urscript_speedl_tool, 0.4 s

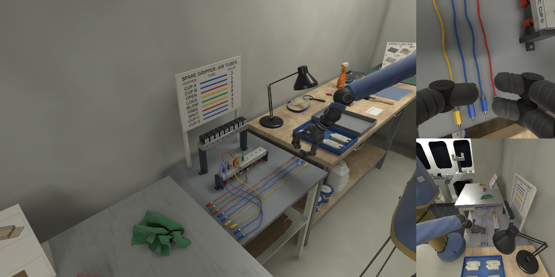R 444 814 1084, -45 88 15, -38 -34 86, 15, tips 0 -19 158, 15 18 160, -15 18 160. Base. Camera 941, -4 54 84, 100 7 0

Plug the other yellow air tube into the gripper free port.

speedl(in_tool([-0.147, -0.073, 0.088, 0.29, -0.58, -0.46]), a=5)
rq_move(230)
set_thumb([0.000, 0.000, 0.000])
set_index([0.000, 0.000, 0.000])
set_middle([0.000, 0.000, 0.000])
set_base([0.000, 0.000, 0.000])
